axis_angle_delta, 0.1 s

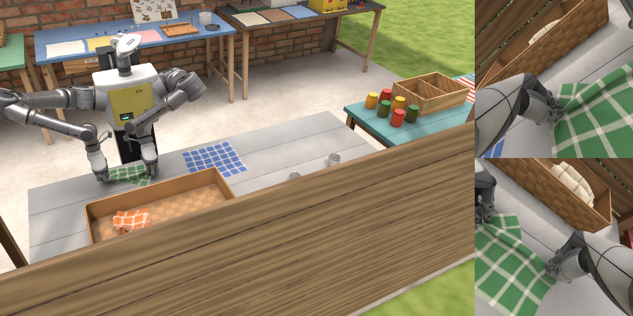R 420 -226 49, -24 0 -97, 97 0 -24, 0, tips 17 43 135, 25 50 134, 9 54 136, -11 51 131. L 441 -24 17, 0 0 -100, -100 -1 0, 0, tips 17 -43 135, 26 -54 136, 7 -53 136, -11 -51 132. Base. Camera 1845 -213 1188, -71 33 -62, 42 91 0

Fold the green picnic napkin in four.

right position: 0.0 0.0 0.0; thumb: 0.5 3.7 -1.9; index: -0.5 -1.7 -0.9; middle: -0.4 -1.3 -0.7; ring: 0.0 0.0 0.0
left position: 0.0 0.0 -0.2; rotation: -0.43 0.90 -0.04 0.1; thumb: 0.5 -3.7 -1.8; index: -0.7 2.1 -1.0; middle: -0.2 1.1 -0.6; ring: 0.0 0.0 0.0
